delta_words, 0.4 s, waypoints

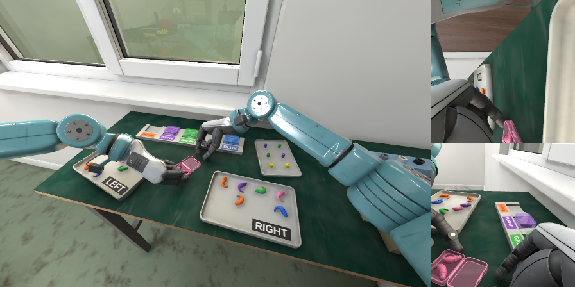R -41 339 326, -40 82 -42, -72 0 69, 6, tips 15 32 124, 15 62 126, 6 44 74. L -105 344 260, 49 72 49, -71 1 70, 31, tips 14 -13 125, 15 -75 126, 7 -44 74. Base. Camera 357, 0 67 74, 100 0 0

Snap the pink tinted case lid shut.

R left 2 near 1 close 1t500500500i500500500m500500500 L up 15 tipaway 0 close 16t501492499i501507499m500500495
